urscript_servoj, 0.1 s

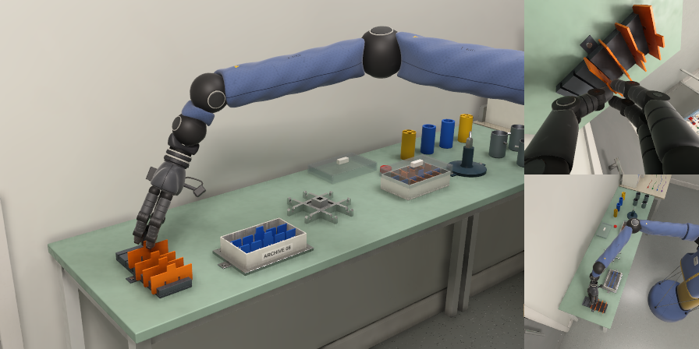R joints 94 12 -102 68 -50 17 38, 977 168 80, 13 51 -85, -44 80 41, 0, tips 0 -9 176, 15 8 178, -15 5 177. Torso joints 637. Base. Camera 29 1232 794, 48 -79 -37, -86 -52 -1
servoj([1.6366, 0.2150, -1.7788, 1.1816, -0.8755, 0.2941, 0.6564])
rq_move(255)
set_thumb([0.000, -0.009, 0.176])
set_index([0.015, 0.008, 0.178])
set_middle([-0.015, 0.005, 0.177])
set_torso([0.637])
set_base([0.000, 0.000, 0.0000])

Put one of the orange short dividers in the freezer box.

servoj([1.6594, 0.2530, -1.7501, 1.2660, -0.8927, 0.2216, 0.7752])
set_thumb([0.000, -0.005, 0.174])
set_index([0.015, 0.004, 0.176])
set_middle([-0.015, 0.004, 0.176])
set_torso([0.640])
set_base([0.000, 0.000, 0.0005])
